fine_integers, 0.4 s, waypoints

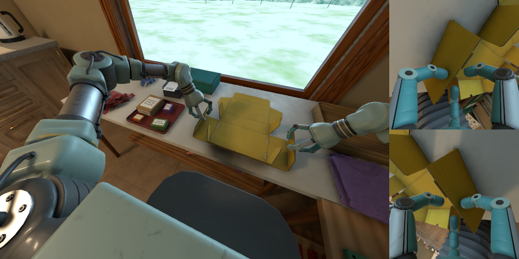R 538 -215 70, 2 51 -86, -88 -40 -26, 37, tips 0 -29 133, 20 11 131, -24 15 132. L 552 171 69, -2 -51 -86, 85 -46 26, 37, tips 0 28 133, 19 -11 131, -25 -14 133. Base. Head 23 49. Camera 97 30 521, 61 26 -75, 39 -92 0
53782,-21506,6973,-22683,13653,3511,3716,0,-2887,13268,1953,1094,13120,-2445,1462,13226,55240,17140,6922,23262,12805,-3754,3678,0,2845,13298,1909,-1087,13122,-2503,-1413,13262,0,0,0,4013,8484

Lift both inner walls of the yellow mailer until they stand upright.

53877,-21399,6687,-21122,12806,4453,4397,0,-2869,13218,2885,1647,13452,-2466,1483,13238,55314,16983,6631,21724,11950,-4836,4378,0,2852,13297,2821,-1648,13439,-2532,-1421,13275,3,16,0,3999,8482
